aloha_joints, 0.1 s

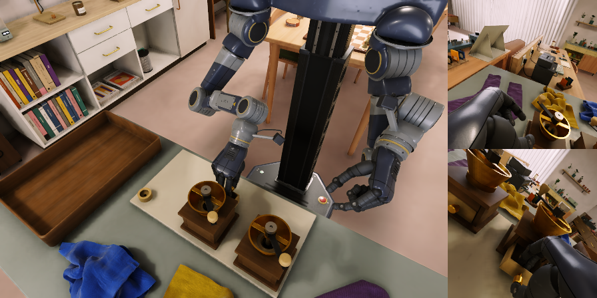R joints 29 36 -80 111 -3 -89 58, 469 -41 850, 17 2 -99, 99 0 17, 21, tips 15 27 124, 23 64 125, 6 63 126, -10 43 56, -22 42 51. L joints 43 27 -22 130 34 -95 57, 473 224 1026, 43 -63 -64, -82 -57 0, 14, tips 15 -26 125, 15 -67 125, 6 -43 74, -10 -40 66, -21 -39 59. Torso joints 528. Base. Camera 855 217 1515, -56 -40 -73, -55 84 -4
[0.749, 0.472, -0.381, 2.260, 0.597, -1.652, 0.988, 0.15, 0.015, -0.026, 0.125, 0.015, -0.067, 0.125, 0.006, -0.043, 0.074, -0.010, -0.040, 0.066, -0.021, -0.039, 0.059, 0.506, 0.629, -1.397, 1.943, -0.047, -1.556, 1.015, 0.22, 0.015, 0.027, 0.124, 0.023, 0.064, 0.125, 0.006, 0.063, 0.126, -0.010, 0.043, 0.056, -0.022, 0.042, 0.051, 0.528, 0.000, 0.000, 0.000]

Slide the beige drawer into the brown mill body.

[0.749, 0.471, -0.382, 2.260, 0.596, -1.651, 0.987, 0.14, 0.015, -0.025, 0.125, 0.015, -0.067, 0.125, 0.006, -0.043, 0.074, -0.010, -0.041, 0.066, -0.021, -0.040, 0.059, 0.488, 0.663, -1.380, 1.956, -0.017, -1.585, 1.023, 0.28, 0.015, 0.025, 0.124, 0.023, 0.069, 0.125, 0.006, 0.068, 0.126, -0.011, 0.042, 0.056, -0.021, 0.041, 0.051, 0.528, 0.000, 0.000, 0.000]
